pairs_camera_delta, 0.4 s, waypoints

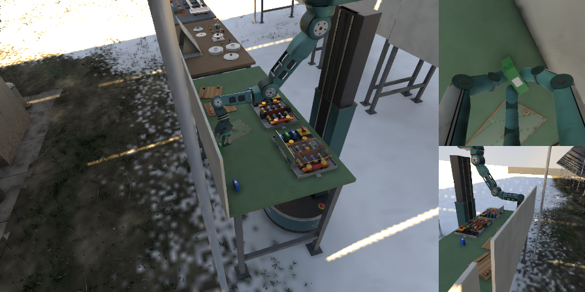R 12 -10 1417, -11 76 64, -67 -54 51, 18, tips 0 -15 150, 19 11 152, -13 7 150. Base. Camera 1890, -9 -72 -69

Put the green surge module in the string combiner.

position x=+52 y=-94 z=+41 rotation rx=-0.2 ry=-1.1 rz=+7.6 grip=-14 thumb thumb_x=+0 thumb_y=+6 thumb_z=-3 index index_x=-16 index_y=-9 index_z=-8 middle middle_x=+9 middle_y=-5 middle_z=-5 | base forward=+0 left=+0 turn_left=+0.0
